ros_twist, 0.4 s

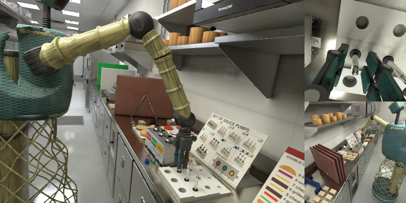R 756 -494 65, 0 1 -100, -3 -100 -1, 35. Base. Camera 294 -1322 544, 31 93 -19, 95 -29 11

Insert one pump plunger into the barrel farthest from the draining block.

twist: {linear: {x: -0.001, y: 0.000, z: 0.001}, angular: {x: 0.00, y: 0.00, z: 0.00}}
gripper: {position: 0.000}
cmd_vel: {linear: {x: 0.000, y: 0.000}, angular: {z: 0.000}}
